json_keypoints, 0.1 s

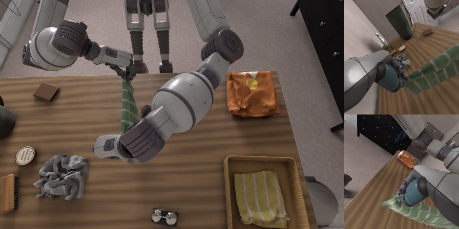R 513 -4 993, 0 0 -100, -2 100 0, 0, tips 18 43 154, 30 59 154, 6 60 155. L 842 7 994, 0 -6 -100, -3 100 -6, 0, tips 22 -45 153, 30 -64 155, 7 -62 153. Base. Camera 989 235 1641, -41 -6 -91, -2 100 -6
{"right": {"points": [512.8, -3.7, 1112.6, 513.0, -13.6, 992.6, 512.6, 6.4, 992.6], "thumb": [18.5, 43.2, 153.7], "index": [30.2, 59.3, 153.9], "middle": [5.7, 60.4, 154.5]}, "left": {"points": [842.2, 14.5, 1113.6, 841.4, 17.4, 993.2, 841.9, -2.6, 994.4], "thumb": [22.2, -45.2, 152.9], "index": [30.5, -64.1, 155.2], "middle": [7.0, -61.7, 153.4]}, "base": [0.0, 0.0, 0.000]}

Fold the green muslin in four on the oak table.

{"right": {"points": [512.9, -3.8, 1112.5, 513.0, -13.7, 992.5, 512.6, 6.3, 992.5], "thumb": [26.0, 83.2, 136.1], "index": [28.4, 36.5, 142.5], "middle": [7.6, 47.8, 147.6]}, "left": {"points": [842.0, 14.6, 1113.4, 841.2, 17.7, 993.1, 841.7, -2.8, 994.3], "thumb": [26.6, -81.9, 136.3], "index": [28.0, -37.4, 142.1], "middle": [7.0, -51.3, 147.4]}, "base": [0.1, 0.2, 0.000]}
